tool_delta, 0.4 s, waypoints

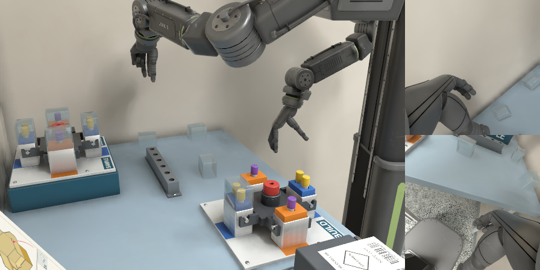R 271 449 1083, 39 90 -22, -92 39 0, 81, tips 13 -10 103, 18 89 104, 3 90 105, -11 90 102, -24 88 86. L -148 227 1052, 0 100 0, 36 -1 -93, 56, tips 13 -4 105, 20 -74 106, 5 -73 105, -9 -34 55, -18 -32 50. Base. Camera 1287, 0 36 93, 100 0 0

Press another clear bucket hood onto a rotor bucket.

R499500500499500500500t500500500 L494445488501500520501t499501500i500500500m500501500r500500499l500500499 B500500500
